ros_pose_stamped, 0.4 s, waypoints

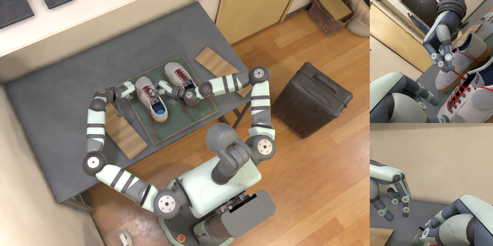R 549 18 935, 22 76 -61, 97 -11 21, 0, tips 12 36 105, 14 43 105, 5 38 54, -8 36 48. L 587 89 932, 5 -29 -96, -26 92 -29, 9, tips 13 -24 104, 13 -54 106, 5 -37 63, -8 -34 56. Base. Camera -30 280 2260, 27 -23 -94, -51 -86 6
right_pose: {position: {x: 0.5492, y: 0.0183, z: 0.9354}, orientation: {x: -0.639, y: -0.631, z: -0.386, w: 0.213}}
right_gripper: {position: 0.0000}
right_thumb: {thumb_x: 0.0115, thumb_y: 0.0360, thumb_z: 0.1054}
right_index: {index_x: 0.0140, index_y: 0.0429, index_z: 0.1054}
right_middle: {middle_x: 0.0054, middle_y: 0.0378, middle_z: 0.0544}
right_ring: {ring_x: -0.0081, ring_y: 0.0356, ring_z: 0.0481}
left_pose: {position: {x: 0.5865, y: 0.0891, z: 0.9316}, orientation: {x: -0.132, y: 0.980, z: -0.148, w: 0.003}}
left_gripper: {position: 0.0086}
left_thumb: {thumb_x: 0.0127, thumb_y: -0.0243, thumb_z: 0.1045}
left_index: {index_x: 0.0131, index_y: -0.0543, index_z: 0.1055}
left_middle: {middle_x: 0.0053, middle_y: -0.0366, middle_z: 0.0628}
left_ring: {ring_x: -0.0081, ring_y: -0.0337, ring_z: 0.0560}
base: {forward: 0.0000, left: 0.0000, turn_left: 0.000}

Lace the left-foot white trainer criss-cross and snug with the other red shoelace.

right_pose: {position: {x: 0.5489, y: 0.0091, z: 0.9939}, orientation: {x: -0.663, y: -0.521, z: -0.460, w: 0.277}}
right_thumb: {thumb_x: 0.0136, thumb_y: 0.0459, thumb_z: 0.1018}
right_index: {index_x: 0.0162, index_y: 0.0325, index_z: 0.1017}
right_middle: {middle_x: 0.0054, middle_y: 0.0379, middle_z: 0.0544}
right_ring: {ring_x: -0.0081, ring_y: 0.0348, ring_z: 0.0488}
left_pose: {position: {x: 0.5866, y: 0.0893, z: 0.9315}, orientation: {x: -0.132, y: 0.980, z: -0.148, w: 0.003}}
left_gripper: {position: 0.0083}
left_thumb: {thumb_x: 0.0128, thumb_y: -0.0246, thumb_z: 0.1049}
left_index: {index_x: 0.0130, index_y: -0.0548, index_z: 0.1059}
left_middle: {middle_x: 0.0054, middle_y: -0.0373, middle_z: 0.0623}
left_ring: {ring_x: -0.0081, ring_y: -0.0338, ring_z: 0.0561}
